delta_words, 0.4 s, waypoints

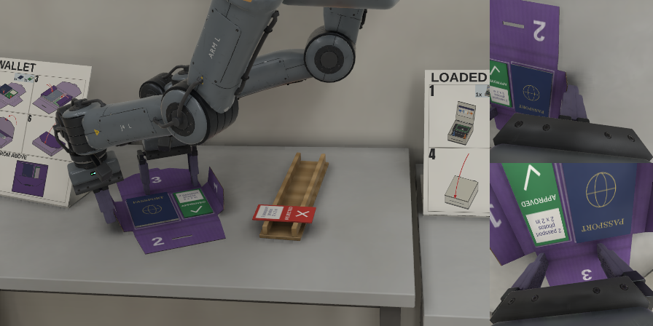R -206 771 1581, 0 100 0, -96 0 -27, 94. L -313 755 1420, 15 99 4, -95 15 -27, 0. Base. Camera 1585, -2 42 91, 100 6 0

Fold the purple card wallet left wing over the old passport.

R right 2 down 5 tipaway 0 L right 13 down 7 away 3 tipaway 1 tipright 4 open 1 B500500500
